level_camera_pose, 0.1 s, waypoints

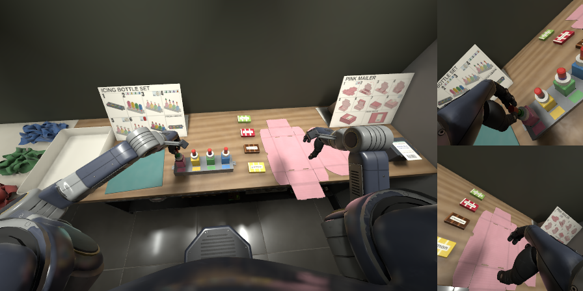R 370 493 333, 0 100 0, 18 0 98, 68, tips 15 5 124, 24 88 125, 7 88 125, -10 41 66, -22 39 59. L -189 539 356, 0 100 0, -6 0 -100, 10, tips 15 -32 124, 24 -56 125, 6 -59 125, -10 -43 56, -22 -41 51. Base. Camera 709, 0 82 57, 100 0 0
R592623333500600500518500598068t500500500i500500500m500500500r500500500l500500500 L453635339500600500494500400010t500500500i500500500m500500500r500500500l500500500 B500500500

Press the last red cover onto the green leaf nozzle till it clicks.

Rt501500499r500500499 L453636339500600500494500400000t501490497i499504499m500505498r500501500
